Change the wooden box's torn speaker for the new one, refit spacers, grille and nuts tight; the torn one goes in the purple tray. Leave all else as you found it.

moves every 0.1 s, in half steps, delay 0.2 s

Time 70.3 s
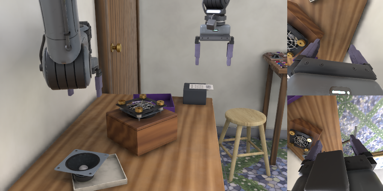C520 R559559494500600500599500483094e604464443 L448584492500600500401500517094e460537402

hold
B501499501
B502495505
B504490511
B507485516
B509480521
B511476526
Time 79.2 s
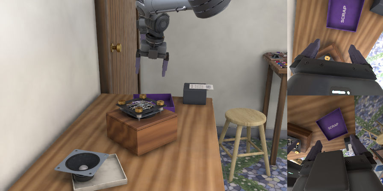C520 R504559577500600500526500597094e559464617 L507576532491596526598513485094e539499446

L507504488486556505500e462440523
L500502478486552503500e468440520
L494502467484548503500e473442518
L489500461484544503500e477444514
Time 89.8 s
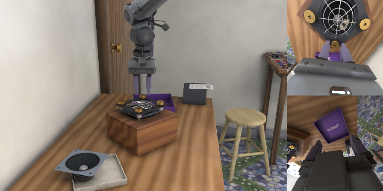C520 R504570576500600500526500597094e559475617 L498590509500600500407500536035e526486451

L500504500500608500500
L500502500500608500500e491476515
L500502500500608500500
L500504500500608500500
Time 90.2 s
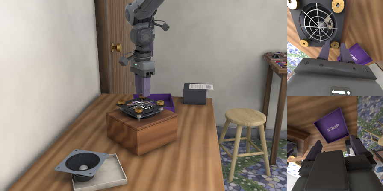C520 R504570576500600500526500597094e559475617 L498590509500600500465500593035e525481454

L500504500500608500500e493472517
L500502500500608500500
L500502500500608500500
L500502500500606500500e500490504
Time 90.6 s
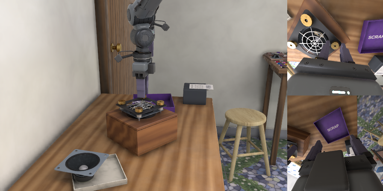C520 R504570576500600500526500597094e559475617 L498591509500600500546500589035e523475457

L500504500500606500500e500502502
L500504500500608498500e502502498
L500504500500608500500e500506500
L500502500500608500500e500498502
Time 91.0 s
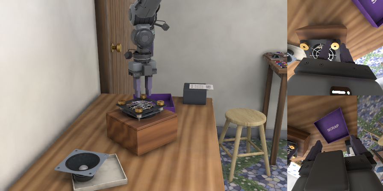C520 R504570576500600500526500597094e559475617 L498592509500600500596500527035e523474459

L500504500500610500500e500500502
L498504500500608500500
L500504498500604500500
L500500500500590500500
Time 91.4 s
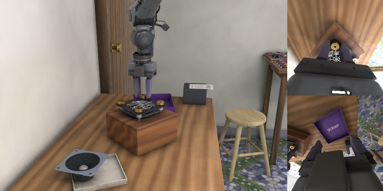C520 R504570576500600500526500597094e559475617 L498593509500600500584500446035e523473460

L500500500500570498500
L500500500500540498500
hold
hold
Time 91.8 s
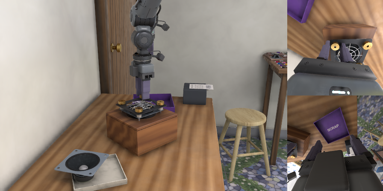C520 R504570576500600500526500597094e559475617 L498593509500600500538500407035e522470463

hold
L500502500500498500465
L502502500
hold
L500500500500494500500
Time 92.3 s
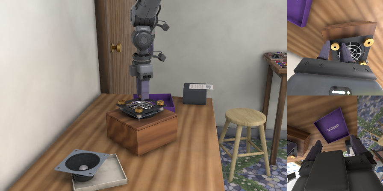C520 R504570576500600500526500597094e559475617 L498593509500600500536500407035e522470463

L500500500500472500500
L500500500500444500500
L500500500500416500500
L500500500500398500500
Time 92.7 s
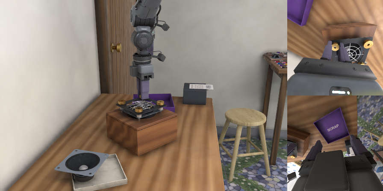C520 R504570576500600500526500597094e559475617 L498593509500600500549500413023e522472461

L500500500500392500500
L500500500500392500500
L500500500500392500500
L500500500500392500500
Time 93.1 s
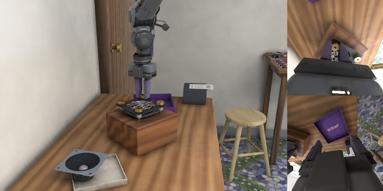C520 R504570577500600500526500597094e559475617 L498593509500600500596500472023e524478457

L500500500500390500500
L500500500500392500500
L502500500500392500500
L502500500500392500500
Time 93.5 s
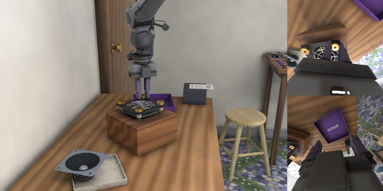C520 R504570577500600500526500597094e559475617 L498593509500600500585500552023e526484453

L502500500500392500500
L502500500500392500500e506518494
L502500500500392498500
L502500500500392498500
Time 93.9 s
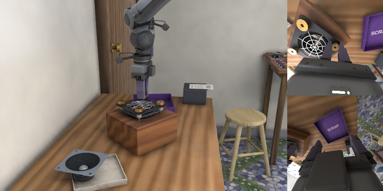C520 R504570576500600500526500597094e559475617 L498593509500600500518500598023e528490451

L502500500500392500500
L502500502500392500500
L502500502500392498500
L502500502500392500500
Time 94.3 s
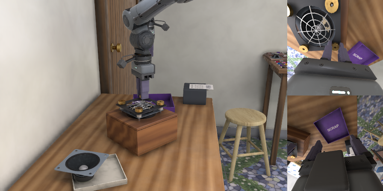C520 R504570576500600500526500597094e559475617 L498593509500600500440500580023e530495450

L502500502500392500500e506516498
L502500502500392498500
L500500502500392500500e502504500
L500500502500392500500
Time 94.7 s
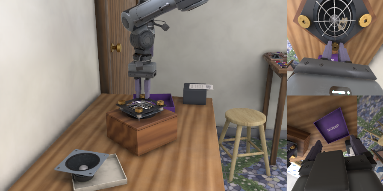C520 R504570576500600500526500597094e559475617 L498593509500600500400500509023e532499449

L500500502502392500500e498496500
L500500502502392500500
L500500502500392500500e498496502
L500500502500392500500
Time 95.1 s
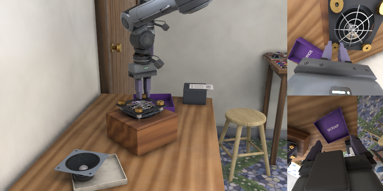C520 R504570576500600500526500597094e559475617 L498593509500600500426500432023e532499449

L500500502500392500500
L500500502500394500512e508516499
L500500502500412500500
L500500502500434500500
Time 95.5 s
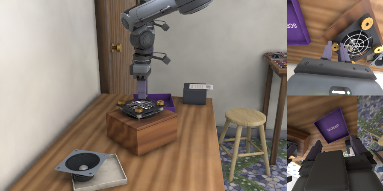C520 R504570576500600500526500597094e559475617 L498593509500600500500500400023e533501449

L500500500500462500500
hold
L500500500500498500500
hold
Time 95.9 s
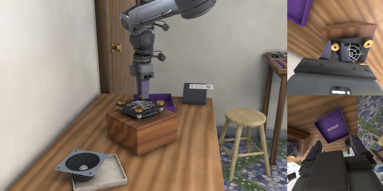C520 R504570576500600500526500597094e559475617 L498593509500600500541500409035e533503449

hold
hold
L500500500500530500500
L500500500500562500500
L498500500500584500500
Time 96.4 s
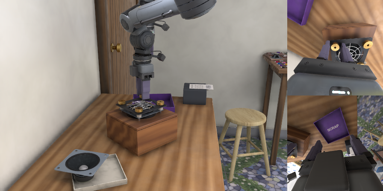C520 R504570576500600500526500597094e559475617 L498593509500600500533500406035e533503449

L498500500500598500500e490478499
L500500500500606500500
L500500500500608500500
L502500500500608500500
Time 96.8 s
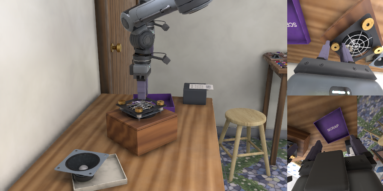C520 R504570576500600500526500597094e559475617 L498593509500600500462500408035e531499449

L500498500500608500500e490474501
L500500498500608500500
L498500500500608500500
L500500500500608500500
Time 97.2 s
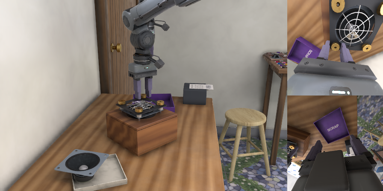C520 R504570576500600500526500597094e559475617 L498593509500600500406500466035e529494450

L500498500500608500500e489474507
L500498500500608500500
L500500500500608500500
L500500500500608500500
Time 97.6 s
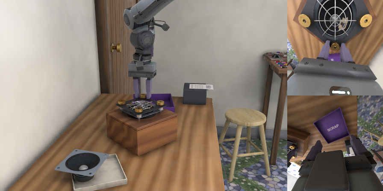C520 R504570576500600500526500597094e559475617 L498593509500600500412500547035e527489451

L500500500500608500500e491472511
L500500500500608500500
L500500500500608500500
L500500500500608500500
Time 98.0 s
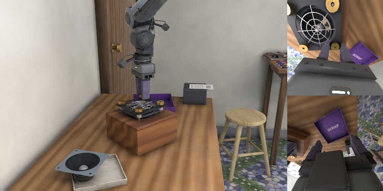C520 R504570576500600500526500597094e559475617 L498593509500600500475500597035e525483454

L500500500500608500500
L500498500500608500500e490470519
L500500500500608500500
L500500500500608500500
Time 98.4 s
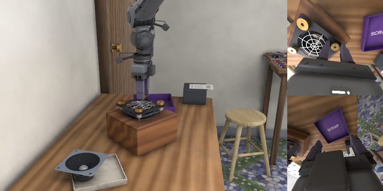C520 R504570576500600500526500597094e559475617 L498593509500600500555500583035e524477457

L500500498500608500500e498492506
L498498500500608500500e500504498
L500500498500608500500e500502498
L500500500500608500500e500498500
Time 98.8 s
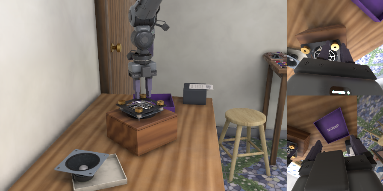C520 R504570576500600500526500597094e559475617 L498593509500600499599500515035e523475459

L500500500500608500500e500498500
L500500502500608498500
L500500500500606498465
L498500500500590500500
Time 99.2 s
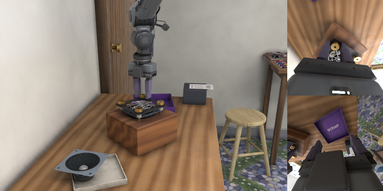C520 R504570576500600500526500597094e559475617 L498593509500600500578500437035e523473460

L500500500500570500500
L500500500500540500500
L500500500500508500500
L500500500500472500500
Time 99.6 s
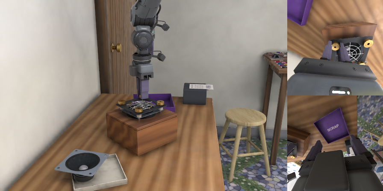C520 R504570576500600500526500597094e559475617 L498593509500600500535500406023e522469463

L500500500500442500500
L500500500500416500500
L500500500500400500500
L500500500500394500500
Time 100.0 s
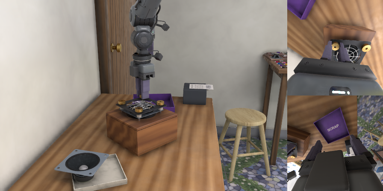C520 R504570576500600500526500597094e559475617 L498593509500600500569500427023e523473460

L500500500500392500500
L500500500500392500500
L500500502500392500500
L500500502500392500500
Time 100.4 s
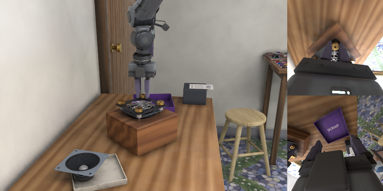C520 R504570576500600500526500597094e559475617 L498593509500600500600500501023e524479456

L498500502500392500500
L498500502500392500500
L498500502500392500500
L498500500500390500500e507518492
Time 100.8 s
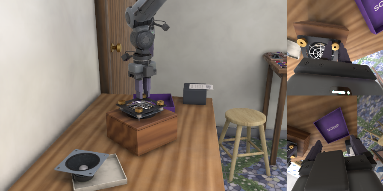C520 R504570576500600500526500597094e559475617 L498593509500600500567500575023e526485453

L498500500500390500500
L498500500500392500500
L498500500500392500500
L498500500500392500500
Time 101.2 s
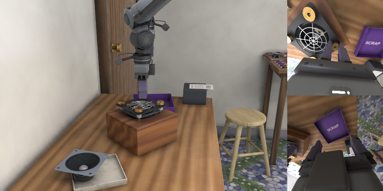C520 R504570577500600500526500597094e559475617 L498593509500600500489500599023e528490451

L498500500500392500500
L498500500500392500500
L498500500500392500500
L498500500500392500500e506514498
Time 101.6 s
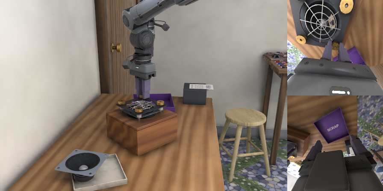C520 R504570577500600500526500597094e559475617 L498593509500600500419500559023e530496449

L498500498500392500500
L498500498500392500500e502506498
L498500498500392500500
L500500498500392500500e498496500
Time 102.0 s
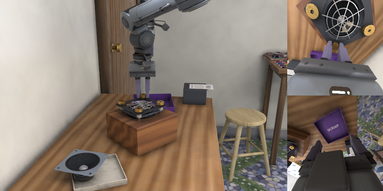C520 R504570577500600500526500597094e559475617 L498593509500600500402500479023e531498449

L500500498500390500500
L500500498500392498500e498496502
L500500500500392498500
L500500500500392500500
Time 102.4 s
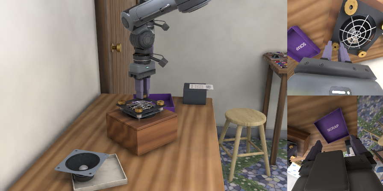C520 R504570577500600500526500597094e559475617 L498593509500600500450500414023e531498449

L500500500500394500512e506514500
L500500500500410500500
L500500500500432500500
L500500500500460500500
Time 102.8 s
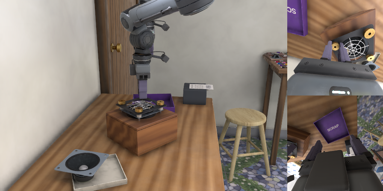C520 R504570576500600500526500597094e559475617 L498592509499600500524500403027e533501449

hold
hold
hold
hold
